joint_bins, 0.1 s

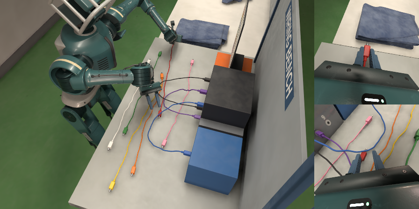R joints 97 -14 -124 99 76 -103 -15, 383 -31 54, 50 -61 -62, -77 -64 0, 34. L joints 89 86 -120 112 33 -92 -52, 332 592 51, 2 79 -61, 100 -3 -1, 17. Torso joints 420. Base. Camera 643 -926 1166, -17 62 -76, 95 30 3

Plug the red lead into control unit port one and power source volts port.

121 125 129 107 135 124 128 78 128 128 128 128 128 128 128 0 128 128 128 128
